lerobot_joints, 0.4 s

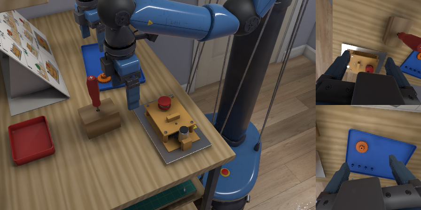R joints 5 6 106 0 -111 -5, 461 -249 156, 0 0 -100, 0 -100 0, 94. L joints -17 27 84 0 -111 6, 564 64 205, 0 0 -100, -20 -98 0, 86. Torso joints 841. Base. Camera 863 532 723, -46 -53 -72, -75 66 0
{"right_j1.pos": 5.0, "right_j2.pos": 5.8, "right_j3.pos": 105.6, "right_j4.pos": 0.0, "right_j5.pos": -111.4, "right_j6.pos": -5.0, "right_grip.pos": 100, "left_j1.pos": -17.5, "left_j2.pos": 26.9, "left_j3.pos": 84.3, "left_j4.pos": -0.1, "left_j5.pos": -111.1, "left_j6.pos": 5.7, "left_grip.pos": 91, "t1.pos": 841.0, "forward.pos": 0.0, "left.pos": 0.0, "turn_left.pos": 0.0}

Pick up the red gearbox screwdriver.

{"right_j1.pos": 5.0, "right_j2.pos": 5.9, "right_j3.pos": 105.6, "right_j4.pos": 0.0, "right_j5.pos": -111.4, "right_j6.pos": -5.0, "right_grip.pos": 100, "left_j1.pos": -24.8, "left_j2.pos": 34.7, "left_j3.pos": 75.0, "left_j4.pos": 0.1, "left_j5.pos": -109.4, "left_j6.pos": 7.5, "left_grip.pos": 57, "t1.pos": 841.0, "forward.pos": 0.0, "left.pos": -0.3, "turn_left.pos": 0.0}
